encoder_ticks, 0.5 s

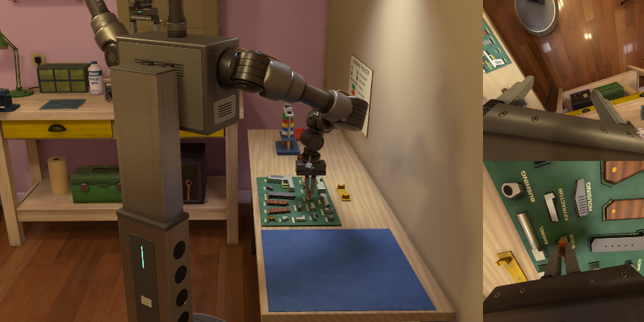R joints 59 38 -91 91 -70 -24 105, 462 -280 37, 0 0 -100, -55 83 0, 10. L joints -4 139 22 117 -74 49 135, 367 431 577, 0 0 -100, 0 100 0, 110. Torso joints 866. Base. Camera -1204 -1049 863, 78 51 -36, 54 -84 0
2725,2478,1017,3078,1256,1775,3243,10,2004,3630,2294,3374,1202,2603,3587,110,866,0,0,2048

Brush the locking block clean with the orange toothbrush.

2728,2457,1020,3045,1252,1783,3233,0,2003,3632,2295,3373,1203,2604,3587,110,866,0,0,2048
